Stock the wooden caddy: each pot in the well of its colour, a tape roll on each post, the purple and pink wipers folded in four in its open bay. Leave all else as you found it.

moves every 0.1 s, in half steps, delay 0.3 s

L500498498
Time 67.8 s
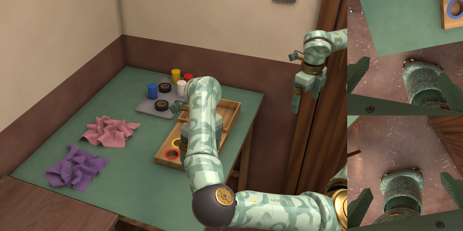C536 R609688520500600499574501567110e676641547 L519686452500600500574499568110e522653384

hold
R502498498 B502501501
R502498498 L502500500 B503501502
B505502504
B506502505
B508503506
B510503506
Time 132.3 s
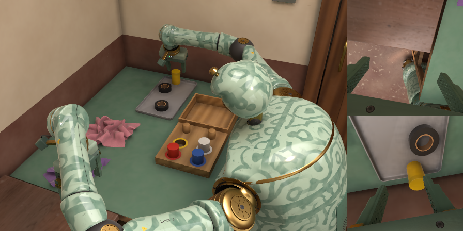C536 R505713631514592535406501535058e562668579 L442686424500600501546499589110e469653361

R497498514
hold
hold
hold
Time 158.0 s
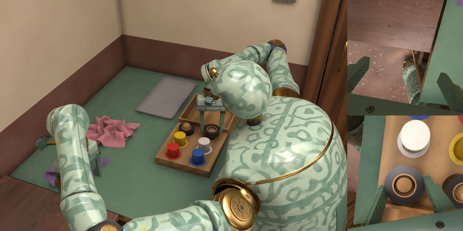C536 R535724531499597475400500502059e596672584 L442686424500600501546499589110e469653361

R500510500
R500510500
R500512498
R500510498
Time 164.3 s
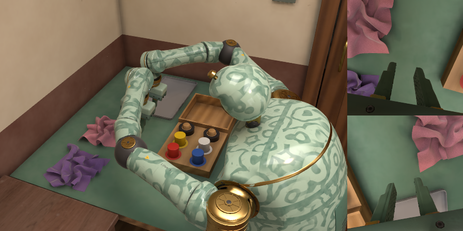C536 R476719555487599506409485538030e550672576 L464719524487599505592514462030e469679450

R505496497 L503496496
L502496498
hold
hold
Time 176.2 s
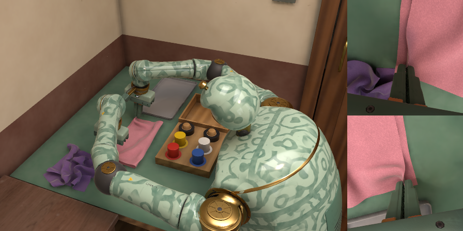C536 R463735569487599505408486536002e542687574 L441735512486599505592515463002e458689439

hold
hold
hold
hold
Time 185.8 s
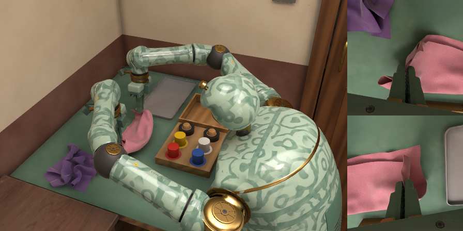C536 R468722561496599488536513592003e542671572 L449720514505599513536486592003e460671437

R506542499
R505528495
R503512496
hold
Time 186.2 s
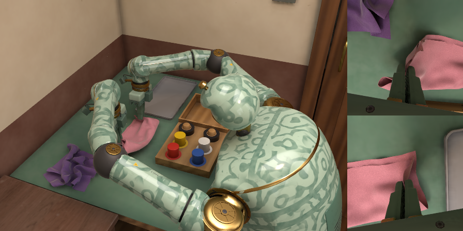C536 R468733563496599490536511593003e542676573 L449720515505599513536486592003e460671437

hold
hold
R502498500500500500521
hold
hold
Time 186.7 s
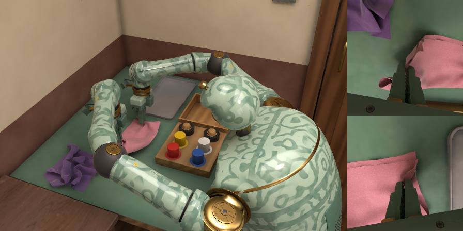C536 R468736562496599490536510593003e542677573 L449720515505599513536486592003e460671437

hold
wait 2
R502496500500500500504
R505478513
R511458525502500498500
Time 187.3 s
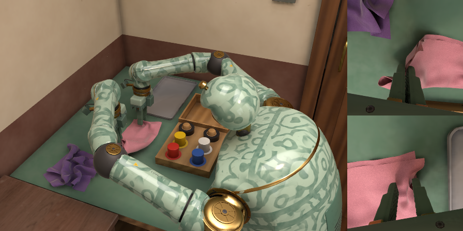C536 R468735562496599490536510593024e542677573 L449720515505599513536486592003e461671437

R512442523
R507442514502500498500e504466493
R503460505
hold
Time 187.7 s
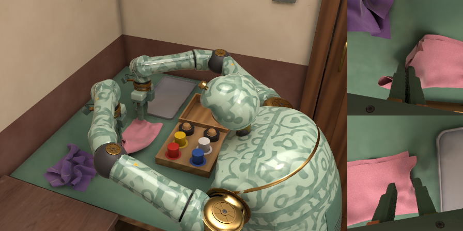C536 R470730566496600491536509593028e544675574 L449720515505599513536486592003e461671437

hold
hold
R500498498
R501502496500500500504
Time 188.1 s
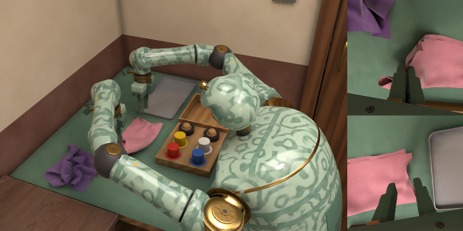C536 R470724567497600492536509593028e544670573 L449720515506599513536486592003e461671437

R502520490
R504538482
R502546482
R500544488
R501540494
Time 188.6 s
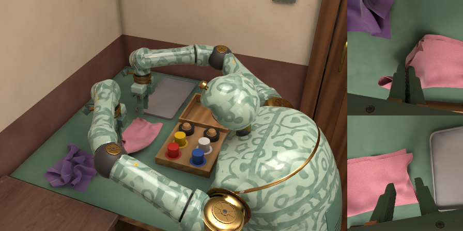C536 R470726565497600492536509593032e544672573 L449720515505599513536486592003e461671437

R502534498
R502522498500500502500
hold
hold
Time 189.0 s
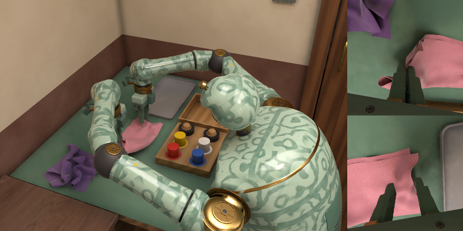C536 R470736563497600492536509593032e544676574 L449720515505599513536486592003e461671437

hold
hold
hold
R500502498
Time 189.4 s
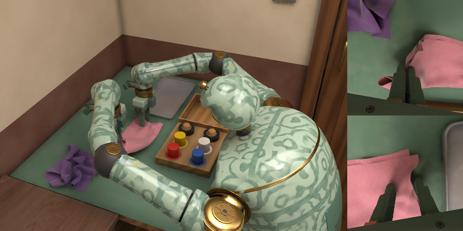C536 R470738563496600492536509593032e544677574 L449720515505599513536486592003e461671437

R500508498
R500512498
R500514498
R499514494
R498512489
R497512487
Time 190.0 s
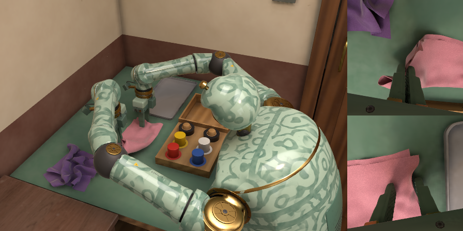C536 R470738563496600492536509593032e544677574 L450720514505599513536486592003e461671437

R495510485496500499490
R495510483496500501500
R495508483496500501490
R494508480
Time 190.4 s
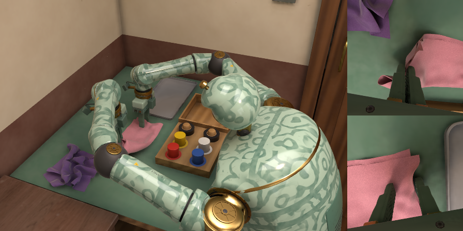C536 R470738563497600494536507593033e543677574 L450720515505599513536486592003e461672437

R495508483498500502493
R493508482497500504492
R496508489
R500510492498500500495
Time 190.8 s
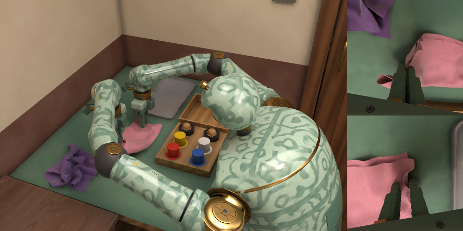C536 R469738560497600493536508593006e542677573 L450720514505599513536486592003e461671437

R499510494
hold
hold
hold
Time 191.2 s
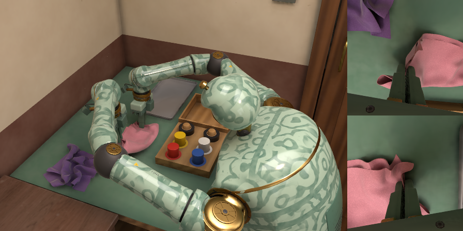C536 R469738559497600492536508593003e542677573 L450720514505599513536486592003e461671437

R499482496498500500500
R498460489496500501500
R497436487496500501500
R499424487496500501500
R498428489496500501500
R500444492496500501500
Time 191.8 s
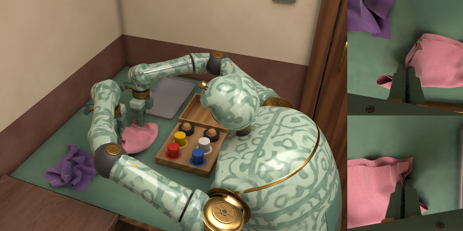C536 R468735558496600491536510593003e542676573 L449720515506599513536486592003e460671437

R499468496
R500488498
hold
hold
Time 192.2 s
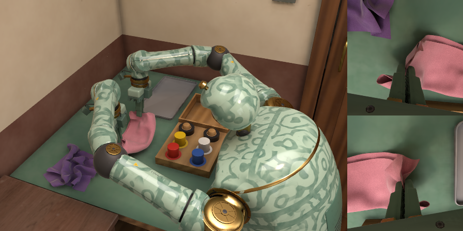C536 R468721556495599488536513592003e542669571 L449720514505599513536486592003e461671437

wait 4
R495474505500498502500 L499476506502496500500
R485446513499494506500 L497452514505492503500
R475422523498490510500 L496432522509488504500
R466418534500488512500 L492428529511484504500
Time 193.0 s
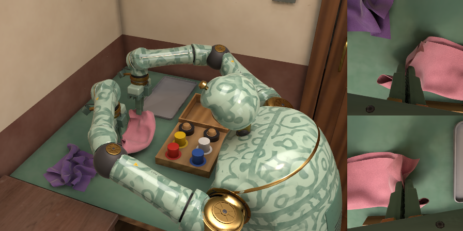C536 R467720556495599487535514593003e542668570 L449720515505599513536486592003e461671438

R455426542499486514500 L490438539513482505500
R447442546499486514500 L489450545513482505500
R450462545499486514500e439510450 L489464543513484505500
R457476538500490512500e440516445 L489476534511486504500
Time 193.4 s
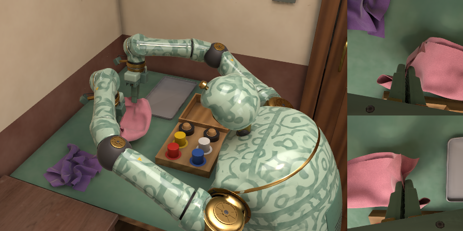C536 R461704562489598485527517595003e537664565 L448706520501598520527481594003e465665441

R477490524501494506500 L494488519507490504500
R492498507502498502500
L502496500
hold
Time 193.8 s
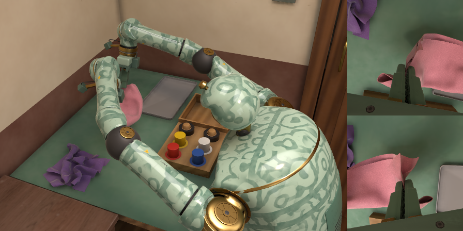C536 R452697570482597482517521596003e525666554 L445700528496596527517474595003e469663446

R500500500
hold
hold
hold
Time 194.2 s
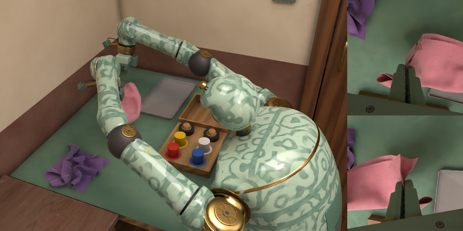C536 R452697571482597483517520596003e525666554 L445699528495596528517473595003e469663446

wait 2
B500500499
B498500490
B495500475
B491499458
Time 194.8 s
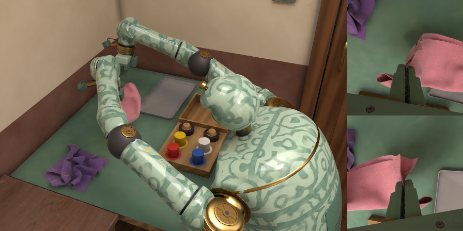C536 R452697571482597483517520596003e525666554 L445699528495596528517473595003e469663446

B488499444
B486499435
B485499433
B486499437
